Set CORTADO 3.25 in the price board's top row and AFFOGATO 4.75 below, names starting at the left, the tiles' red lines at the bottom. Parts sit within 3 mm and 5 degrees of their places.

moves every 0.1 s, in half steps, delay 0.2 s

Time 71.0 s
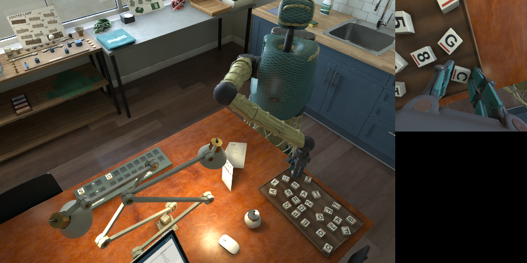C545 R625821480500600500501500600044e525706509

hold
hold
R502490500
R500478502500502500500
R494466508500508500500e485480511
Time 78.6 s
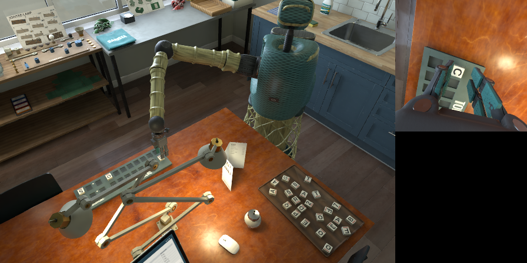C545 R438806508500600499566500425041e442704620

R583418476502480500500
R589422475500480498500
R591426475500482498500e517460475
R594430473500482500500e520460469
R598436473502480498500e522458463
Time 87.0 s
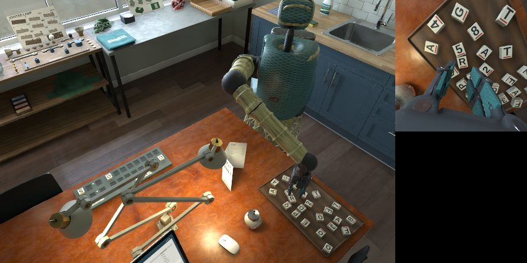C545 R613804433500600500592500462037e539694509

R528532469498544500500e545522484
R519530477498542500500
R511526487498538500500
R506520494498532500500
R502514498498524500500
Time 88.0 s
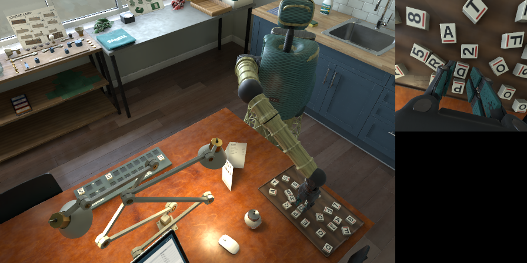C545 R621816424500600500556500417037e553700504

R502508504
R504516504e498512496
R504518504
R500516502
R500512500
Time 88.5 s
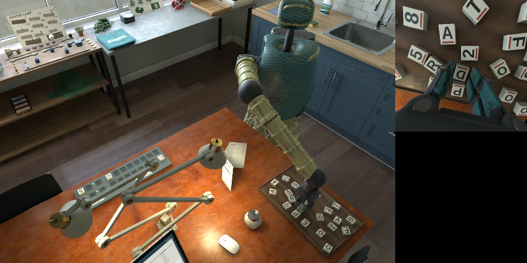C545 R621819425500600500557500418037e553702504

R500508500
hold
hold
hold
R500500500500500500480
R500500500
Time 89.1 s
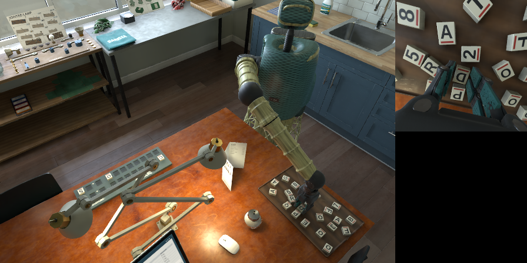C545 R621821425500600500557500418037e554703503

hold
hold
R500494500
R500484500
R498468502500498500500
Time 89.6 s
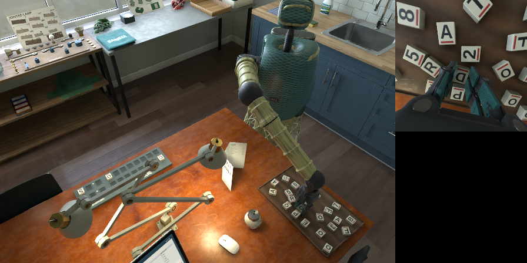C545 R621820425500600500557500418029e554703503

R494454506500494500500e485472511
R485440513500488500500e473462517
R475430525500484500500e461450524
R460418536500484500500e444440533
R448412545502482500500e434434543
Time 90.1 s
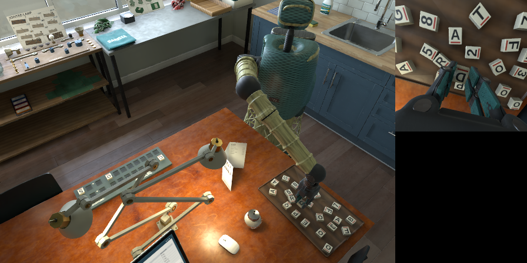C545 R618807428500600499563499422029e548693508

R439410553502480500500e427432550
R433414557502482500500e421436556
R429420558502482500500e419444560
R423426560502482500500e419450564
R419432562504482500500e416456568
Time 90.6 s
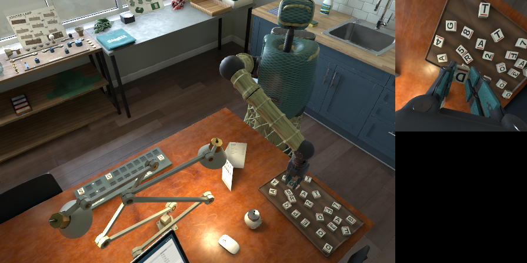C545 R601783443500600499576499435029e527674523

R417434562504482500500e416464570
R413440560502482502500e416470574
R411446560502482502500e416476576
R407450559502482500500e414482580
R401454557502482500500e416490584
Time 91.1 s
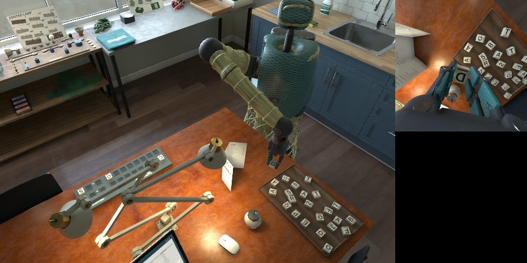C545 R578766460500600499586500449029e503664543

R397462557502482500500e418500584
R393468553502482502500e420506584
R389476548502480502500e422514582
R388484544502480500500e426520580
R384490538502482500500e430528577
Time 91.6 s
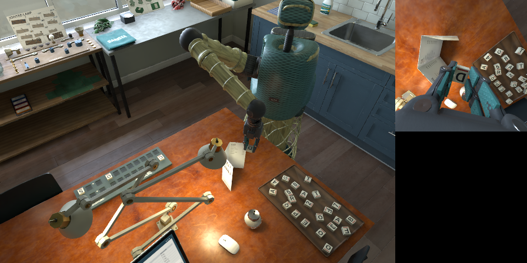C545 R549756475500600499594499465029e480664567

R382498534502482502500e434534573
R380508528502482502500e440538569
R379514524502482502500e447542563
R379518520502482502500e451544560
R379524516500482502500e455544552
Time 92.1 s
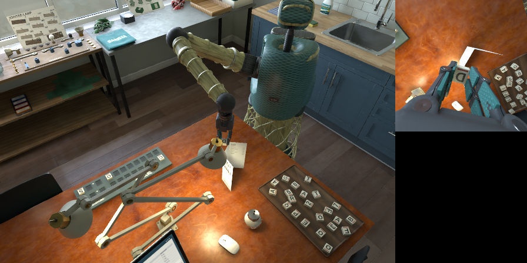C545 R517755484500600499598499483029e462674588

R379528510500482502500e460544546
R381532508502482502500e466544538
R382536504502482502500e470544533
R382538502500482502500e475542527
R384540500500482502500e477542521
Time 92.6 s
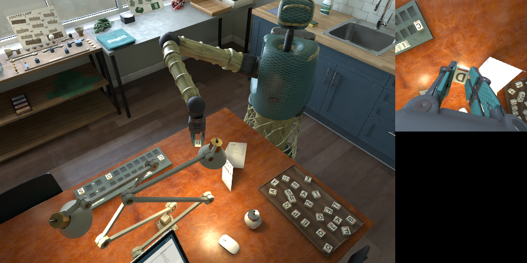C545 R484763487500600500600500500029e451687600

R384542498500482502500e481538515
R384544494500482502500e484538507
R384544494500482502500e486538503
R384546494500482502500e488534495
R386546490500482502500e491534489
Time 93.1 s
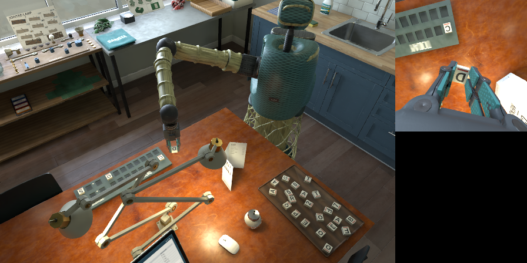C545 R452774486501600500598499518029e446698604

R386548488500482502500
R388552490498482502500
R390554490498482502500
R390556488500482504500e498542464
R393560484500480504500
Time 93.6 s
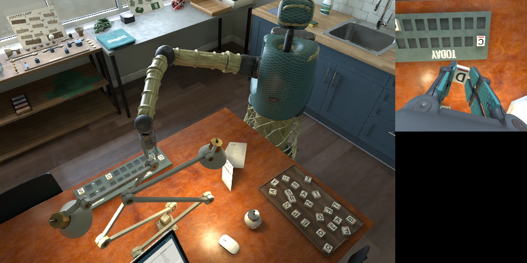C545 R421788483501600500594499535029e444707598

R397566485500480502500
R407564487500482502500
R425560488498482504500
R444554489498482504500
R460546492500484504500
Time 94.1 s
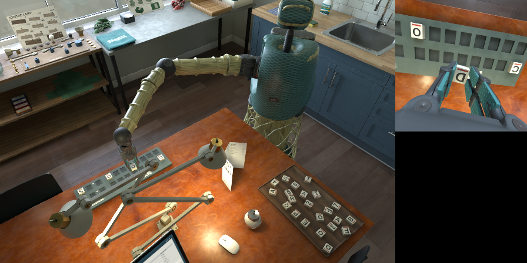C545 R395804479501600500586499551029e446720584

R476536493500488502500e503536478
R488526495500492502500e501526488
R494518500
R498508500
R502504500
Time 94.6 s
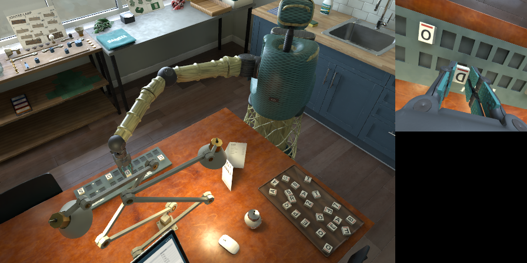C545 R388814478500600500581500559029e447727578

hold
hold
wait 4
R504498498
hold
R502496500500498500500
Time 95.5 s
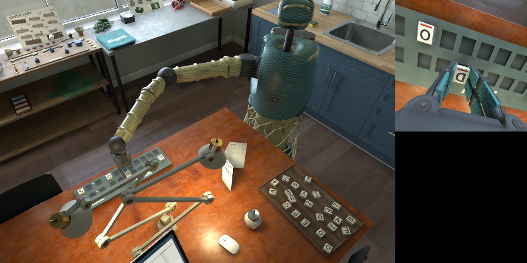C545 R388815478500600500581500559029e447727578

hold
hold
R498504498
R496510498
R498510498
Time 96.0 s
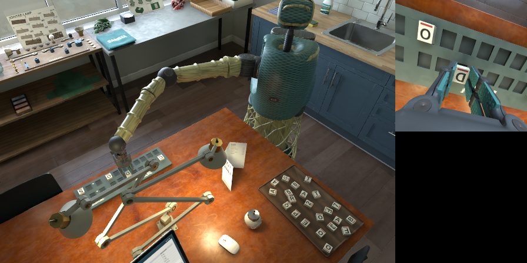C545 R388814477500600500580500560029e447728578

R500508498
R502508500
R502508500
R502508500
R502508500
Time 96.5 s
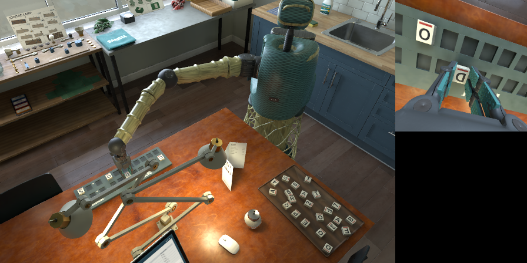C545 R388818477500600500580500560029e447729577

hold
hold
R500500500500500500513
hold
hold
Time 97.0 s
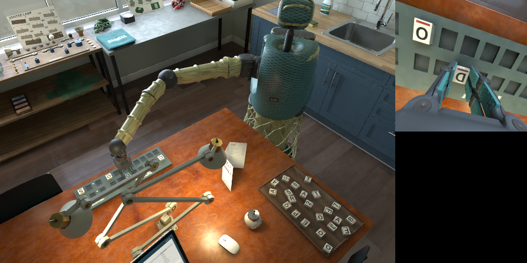C545 R388819477500600500580500560029e447730577

hold
R502496500
R502486500
R506476500
R520470507500504500500
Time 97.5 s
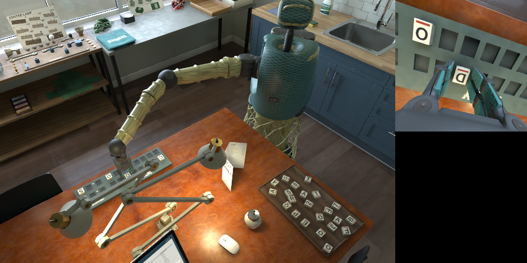C545 R388819477500600500580500560043e447729577

R539468516500508500500
R559466525500510500500
R578466532500512500500e482460571
R596468539500514500500e482464579
R608470544500514498500e484470577
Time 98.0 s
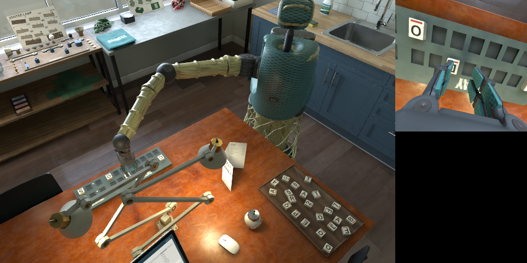C545 R398811481499600499584501555043e444720590

R612474546500516498500
R614478546502516498500
R616480546502514496500
R616482546502514496500e495488554
R616484546502514498500e496496548
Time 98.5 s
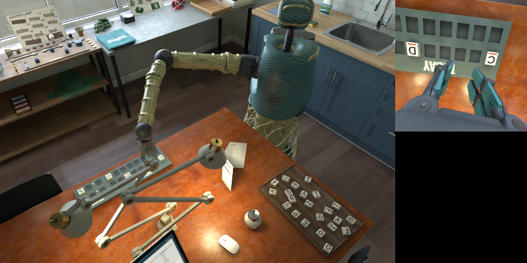C545 R428804493499600499591502542043e441711609

R616486544500514498500e498494540
R618486542500514498500e498494534
R618484542502516498500
R616486542502516498500
R616488542502514498500
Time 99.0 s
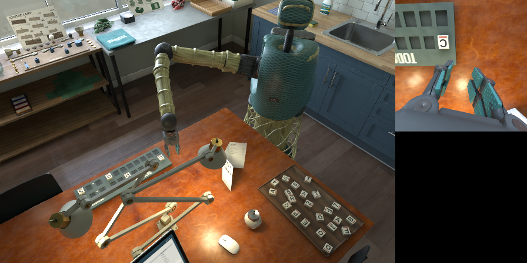C545 R459800506499600499596501529043e440709620

R618486542502514496500e502492506
R618484540502514496500e502490498
R618486538502514498500e505482486
R618486536500514498500
R621486532500514498500
